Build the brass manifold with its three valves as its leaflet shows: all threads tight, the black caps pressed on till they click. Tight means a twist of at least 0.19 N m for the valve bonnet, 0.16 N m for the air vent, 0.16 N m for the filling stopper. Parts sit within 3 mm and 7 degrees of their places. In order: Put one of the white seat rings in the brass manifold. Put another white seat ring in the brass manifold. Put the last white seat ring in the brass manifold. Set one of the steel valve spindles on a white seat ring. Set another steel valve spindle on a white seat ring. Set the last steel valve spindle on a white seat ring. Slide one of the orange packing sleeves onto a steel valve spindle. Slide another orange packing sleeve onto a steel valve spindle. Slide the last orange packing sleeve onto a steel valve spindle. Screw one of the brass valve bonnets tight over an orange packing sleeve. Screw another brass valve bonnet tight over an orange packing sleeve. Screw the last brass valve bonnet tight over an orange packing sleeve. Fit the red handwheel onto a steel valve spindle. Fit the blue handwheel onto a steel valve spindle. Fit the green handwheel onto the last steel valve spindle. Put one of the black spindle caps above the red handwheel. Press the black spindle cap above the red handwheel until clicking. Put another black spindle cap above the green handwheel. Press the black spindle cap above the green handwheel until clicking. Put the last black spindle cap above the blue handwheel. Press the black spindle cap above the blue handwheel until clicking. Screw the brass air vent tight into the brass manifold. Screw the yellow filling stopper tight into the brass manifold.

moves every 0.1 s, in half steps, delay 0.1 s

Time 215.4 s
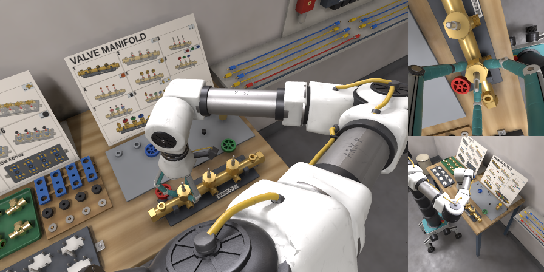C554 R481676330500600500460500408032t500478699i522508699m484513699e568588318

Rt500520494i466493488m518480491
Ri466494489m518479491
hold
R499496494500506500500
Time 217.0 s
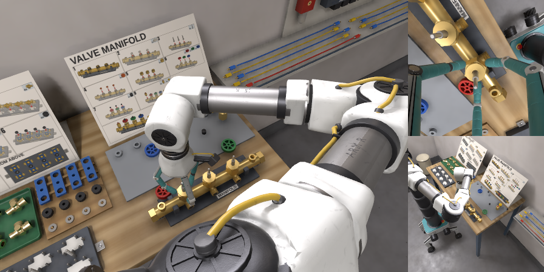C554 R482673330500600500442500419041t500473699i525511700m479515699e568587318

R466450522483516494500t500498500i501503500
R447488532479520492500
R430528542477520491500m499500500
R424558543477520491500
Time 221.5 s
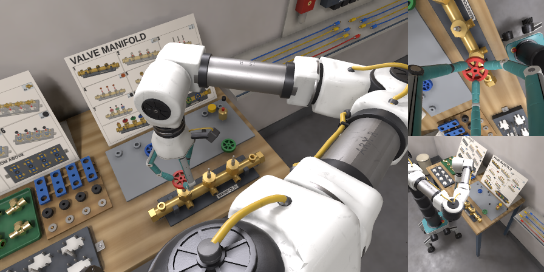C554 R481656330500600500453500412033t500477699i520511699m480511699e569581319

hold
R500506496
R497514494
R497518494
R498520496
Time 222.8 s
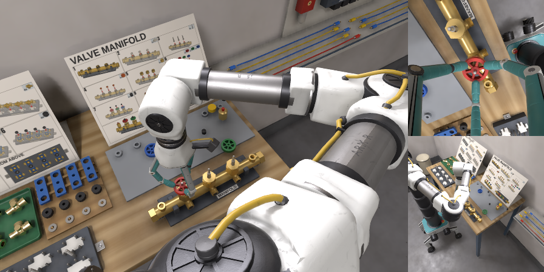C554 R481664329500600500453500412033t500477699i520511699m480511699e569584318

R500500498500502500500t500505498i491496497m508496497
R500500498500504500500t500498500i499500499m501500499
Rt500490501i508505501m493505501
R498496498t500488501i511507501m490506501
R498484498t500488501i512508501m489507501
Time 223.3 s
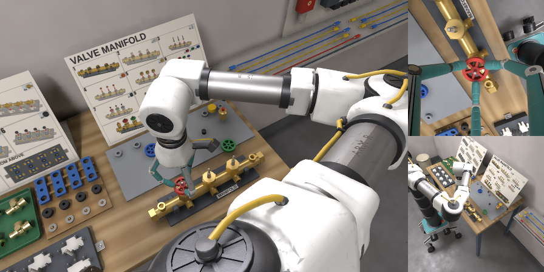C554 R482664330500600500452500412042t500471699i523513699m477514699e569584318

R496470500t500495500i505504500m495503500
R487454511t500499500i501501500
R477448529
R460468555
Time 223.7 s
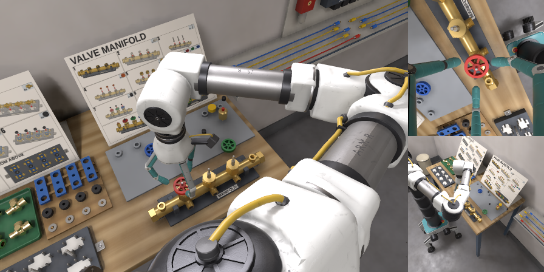C554 R481659331500600500452500413059t500464699i531518699m469518699e569583319

R448498574e450514540
R438528589e439524545
R434544596500498500500
R430554598
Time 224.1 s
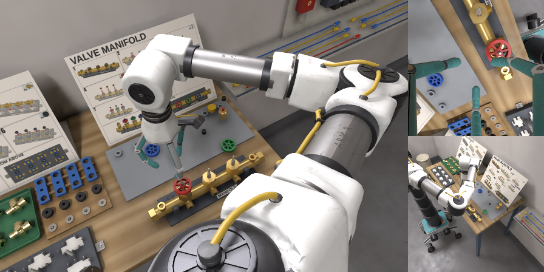C554 R473659343500600499452499412059t500464699i531518699m469518699e561585325

R431556600502498500500
R431558600
R432558598
R438558589
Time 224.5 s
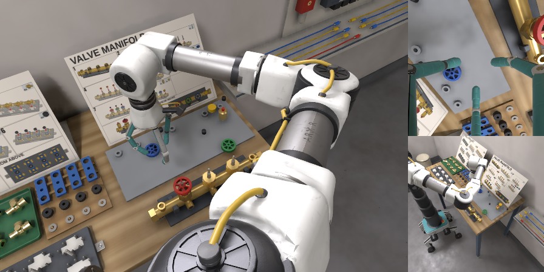C554 R462669359500600499453499412059t500464699i531518699m469518699e548591332

R446560578
R462554555502498502500
R479548530
R489530511
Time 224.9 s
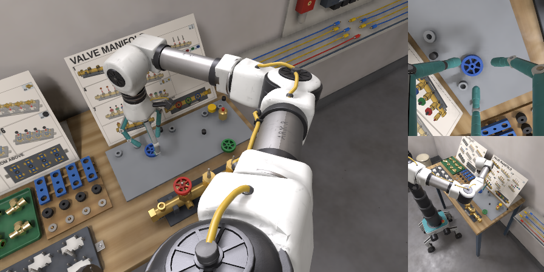C554 R454678371500600499453499412059t500464699i531518699m469518699e535596336

hold
hold
R498500498502500500500
R500498498
hold
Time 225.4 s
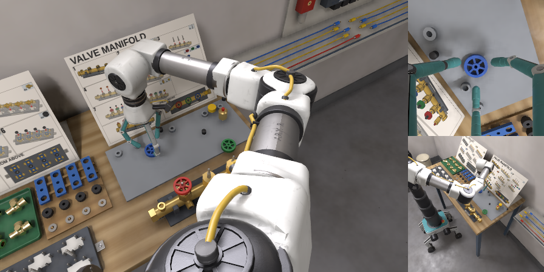C554 R453681373500600500453500412059t500464699i531518699m469518699e534597336

R500504498
R500516498
R498528496
R498532496
R500528496t500504500i496497500m504498500
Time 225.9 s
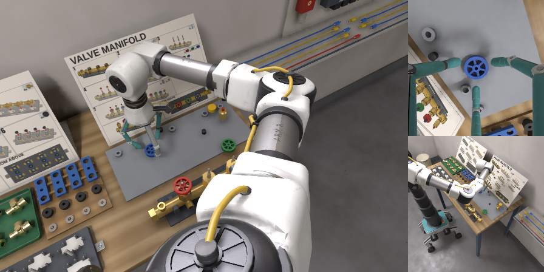C554 R453684373500600500453500412059t500464699i531518699m469518699e533598336

R500518496
R500510498t500504500i496497500m504498500
Rt500504500i496498500m504498500
Rt500504500i496498500m504498500
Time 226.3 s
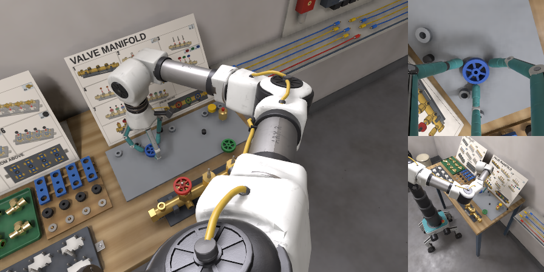C554 R453688373500600500453500412050t500468699i527515699m473516699e533600336

Rt500504500i496498500m504498500
Rt500504500i500500501m499500500
Rt500502500i497499500m502498500
Rt500506498i490494497m509494497
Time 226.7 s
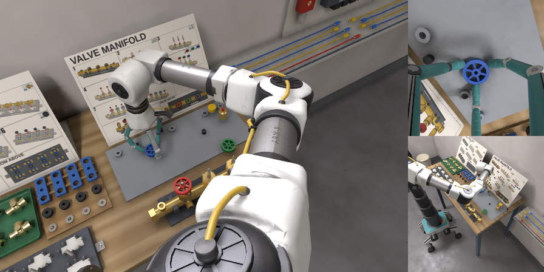C554 R453688373500600500453500412045t500472699i525515700m474515699e533600336

Rt500511497i483490494m517490495
Rt500513496i482489493m519490494
Ri483490495m518491495
hold
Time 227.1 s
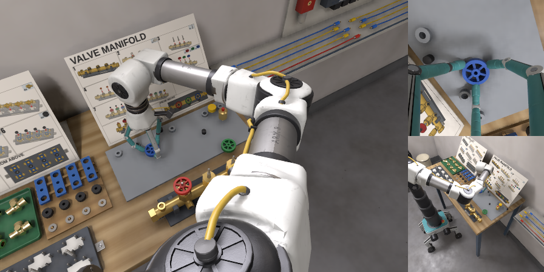C554 R453688373500600500453500412041t500473699i523513699m476514699e533600336

Ri483490495
R500494496
R502482496
R509468493
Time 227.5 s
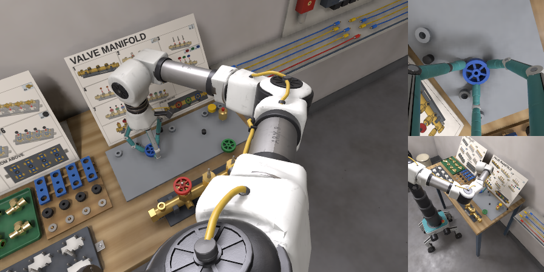C554 R453688373500600500453500412041t500474698i523513699m476514699e533600336

R532452484
R560442475
R587438464
R606436456
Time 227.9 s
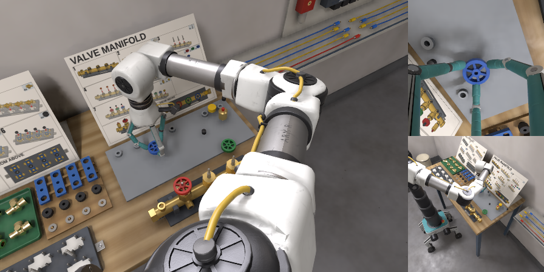C554 R459681371500600500453500412041t500474698i523513699m476514699e538597335

R614438453
R617438453
R617440451
R617440453i482491494m518490495
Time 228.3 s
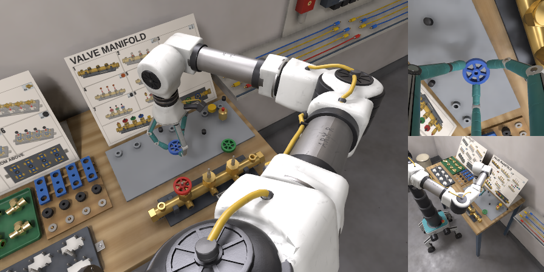C554 R477671364500600501453500412041t500474698i523513699m476514699e555590328

R617440451
R617440451
R617440451
R614440453
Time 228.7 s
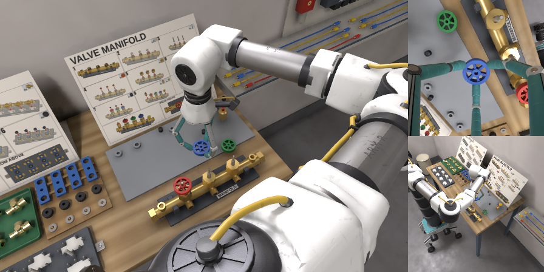C554 R496662356500600501453500412041t500474698i523514699m476514699e572580316

R602452458
R585466464
R559492473
R534510484
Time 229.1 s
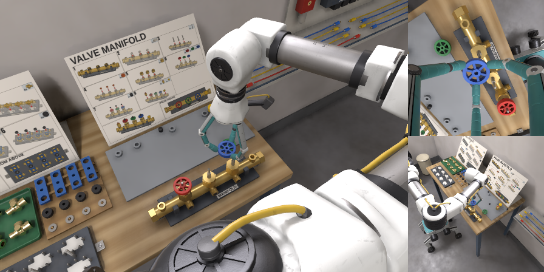C554 R512655350500600501453500412041t500474698i523514699m476514699e584569302

R515516490
hold
hold
hold
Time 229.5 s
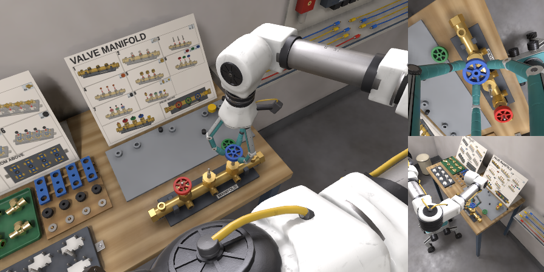C554 R516657349500600500453500412041t500474698i523514699m476514699e586567298

hold
Rt500511498i482490494m519491495
R500502498
R500510500
R500516500
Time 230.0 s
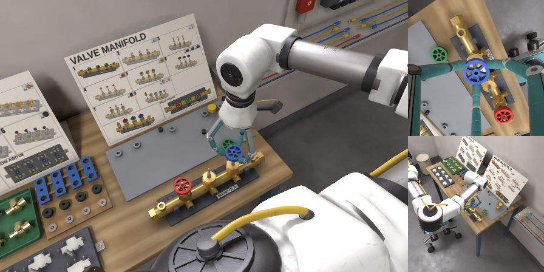C554 R516658349500600500453500412041t500474699i523513699m476514699e586567298

R500518498
R500522498
R500526498
R498528498
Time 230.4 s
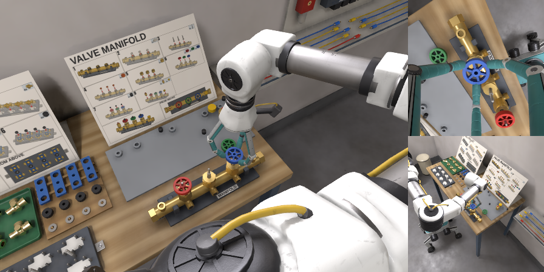C554 R516661349500600500453500412041t500473699i523513699m476514699e586568299

R498526498
R498518496
R498510496
hold
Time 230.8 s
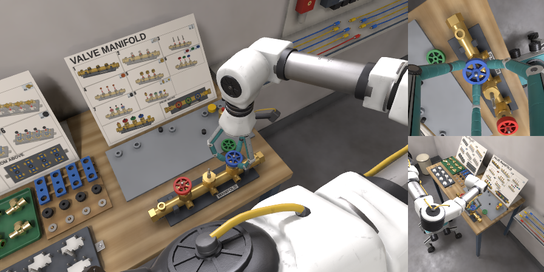C554 R516666349500600500453500412041t500474699i523513699m476514699e586569300

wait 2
R500498498500502500500t500506499i490496498m509496498
R500498498500504500500t500501500i500500501m500500501
Rt500499500i501500500m499500500
R498496498t500498500i501500500m499501500
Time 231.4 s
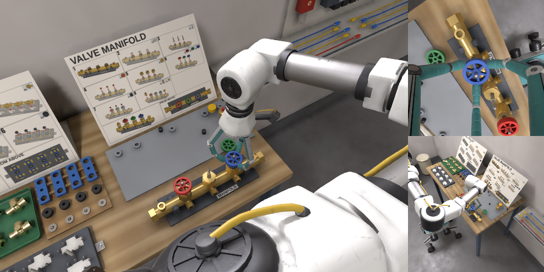C554 R516666349500600500453500412043t500473699i524514700m476515699e586569300

R498484498t500498500i501501499m499501499
R496468504t500501500i499500500m501500500
R497454527t500495500i505503500m496502500
R496452555t500494500i506503500m495502500
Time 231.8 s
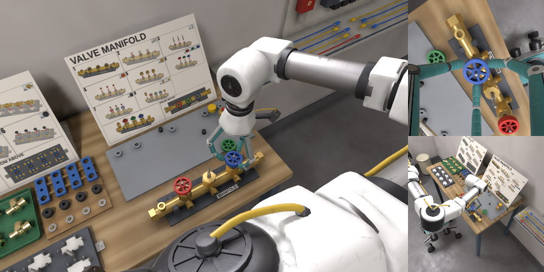C554 R516664350500600500452500412046t500471699i525515699m474516699e586569299

R494472587t500494500
R492496612500498500500e460532557
R491534614m499500500
R493566599
